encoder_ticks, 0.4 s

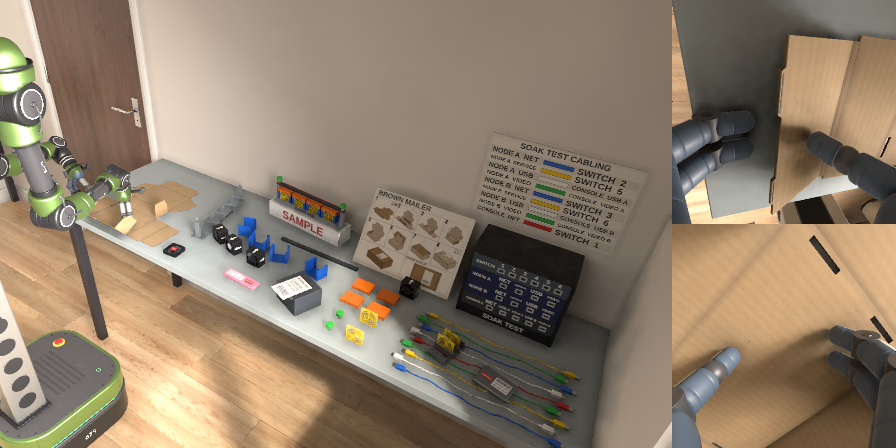R joints -20 -1 92 21 -57 141, 483 -43 19, 4 -4 -100, -62 -79 1, 73, tips 0 -46 145, 12 44 147, -12 44 146. L joints 20 7 77 52 -103 74, 475 240 15, 0 -27 -96, 0 -96 27, 39, tips 0 26 128, 12 -30 132, -12 -30 132. Torso joints 708. Base. Camera -583 -1607 1143, 74 41 -54, 52 -85 7
1815,2039,3093,2283,1402,3657,73,0,-46,145,12,44,147,-12,44,146,2278,2131,2925,2645,874,2889,39,0,26,128,12,-30,132,-12,-30,132,708,0,0,2048

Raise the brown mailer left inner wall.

1813,2037,3071,2286,1421,3648,71,0,-47,147,12,45,147,-12,39,148,2276,2134,2895,2692,879,2876,30,0,22,130,12,-25,131,-12,-25,131,707,0,0,2048
